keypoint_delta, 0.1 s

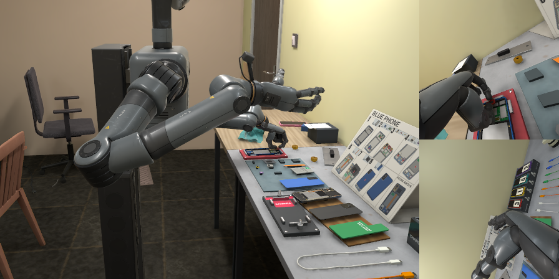R 241 178 1035, 59 -17 79, 77 42 -48, 96, tips 17 -13 122, 29 106 123, 6 107 125, -18 107 121. L 313 583 1661, 14 99 1, -90 13 -42, 0, tips 17 -34 108, 25 -54 109, 6 -44 65, -13 -41 58. Base. Camera 610, 0 31 95, 100 -1 0

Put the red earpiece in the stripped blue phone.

R500500500 L503500500496500500497500498t501496498i500503498m500500500r500500500 B500500500
